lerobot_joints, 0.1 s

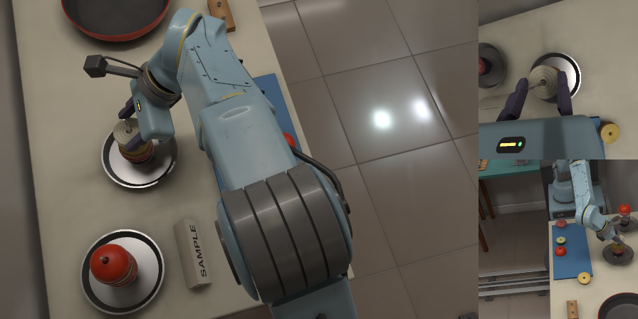R joints -11 45 -8 77 30 77 48, 664 190 114, 0 64 -77, 100 0 0, 48. Torso joints 474. Camera 301 118 778, 34 -12 -93, -27 -96 2
{"j1.pos": -10.8, "j2.pos": 44.5, "j3.pos": -8.0, "j4.pos": 77.4, "j5.pos": 29.8, "j6.pos": 77.1, "j7.pos": 48.0, "grip.pos": 66, "t1.pos": 474.1}

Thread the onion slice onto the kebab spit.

{"j1.pos": -10.6, "j2.pos": 45.9, "j3.pos": -7.5, "j4.pos": 78.8, "j5.pos": 31.6, "j6.pos": 74.6, "j7.pos": 46.8, "grip.pos": 60, "t1.pos": 474.4}
